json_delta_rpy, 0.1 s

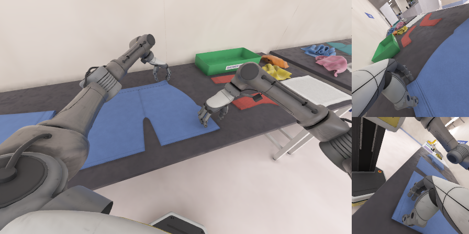R 559 12 42, 0 0 -100, -62 79 0, 49, tips 13 18 134, 25 84 135, 6 82 135, -11 83 131. L 821 373 39, -1 0 -100, -62 78 0, 45, tips 14 -20 134, 25 -82 135, 6 -82 135, -11 -83 131. Base. Head 20 46. Camera 133 29 485, 65 24 -72, 34 -94 0

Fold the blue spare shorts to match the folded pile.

{"right": {"position": {"x": 0.3, "y": 0.0, "z": -3.5}, "grip": 0.35, "thumb": {"thumb_x": 1.1, "thumb_y": 10.6, "thumb_z": -2.0}, "index": {"index_x": 0.0, "index_y": -5.6, "index_z": -1.0}, "middle": {"middle_x": 0.0, "middle_y": -3.8, "middle_z": -1.0}}, "left": {"position": {"x": -0.2, "y": -0.9, "z": -3.4}}}
